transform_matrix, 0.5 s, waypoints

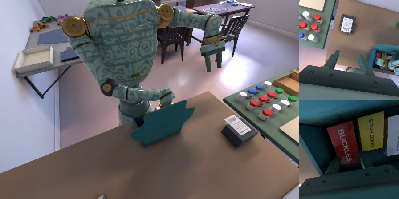R 427 66 22, 2 1 -100, -2 -100 -1, 54. L 427 342 315, 46 2 -89, 0 -100 -2, 59. Base. Camera 837 -214 723, -63 28 -72, 43 90 -2
right matrix: 1.000 -0.023 0.015 0.427 -0.023 -1.000 0.009 0.066 0.015 -0.009 -1.000 0.022; gripper: 0.054
left matrix: 0.886 0.000 0.464 0.427 -0.009 -1.000 0.018 0.342 0.464 -0.020 -0.885 0.315; gripper: 0.059
base: 0.000 0.000 0.000

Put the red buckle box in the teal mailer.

right matrix: 1.000 -0.023 -0.003 0.426 -0.023 -1.000 0.017 0.065 -0.003 -0.017 -1.000 0.037; gripper: 0.064
left matrix: 0.750 -0.518 0.411 0.452 -0.524 -0.845 -0.108 0.303 0.403 -0.135 -0.905 0.307; gripper: 0.064
